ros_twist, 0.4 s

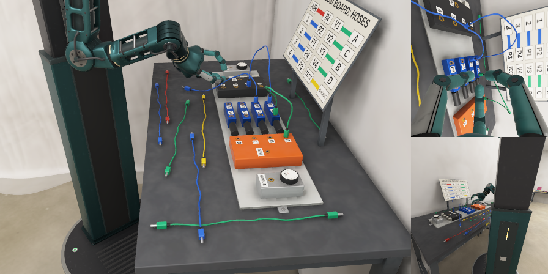R 228 309 174, 24 83 -51, 81 12 58, 25, tips 0 -20 152, 18 10 152, -18 10 153. Base. Camera 1068 -405 647, -66 52 -54, 62 79 0

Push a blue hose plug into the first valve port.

twist: {linear: {x: -0.002, y: 0.002, z: 0.001}, angular: {x: 0.00, y: 0.00, z: 0.02}}
gripper: {position: 0.025}
thumb: {thumb_x: 0.000, thumb_y: 0.000, thumb_z: 0.000}
index: {index_x: 0.000, index_y: 0.000, index_z: 0.000}
middle: {middle_x: 0.000, middle_y: 0.000, middle_z: 0.000}
cmd_vel: {linear: {x: 0.092, y: 0.009}, angular: {z: 0.489}}
